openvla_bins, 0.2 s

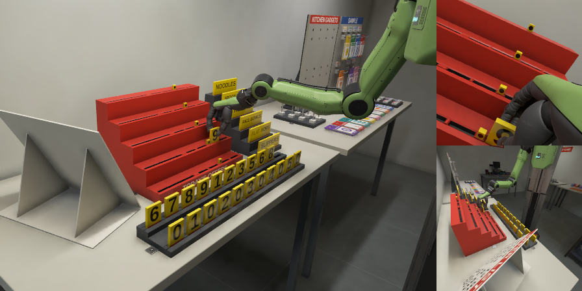R -10 -51 1220, -32 91 28, -75 -42 51, 18, tips 15 31 125, 24 64 126, 7 64 126, -10 41 65. Base. Camera 526, 7 -93 -36

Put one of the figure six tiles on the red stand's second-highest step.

129 117 124 128 128 128 47 128 128 128 128 127 128 128 128 128 128 128 129 128 128 128
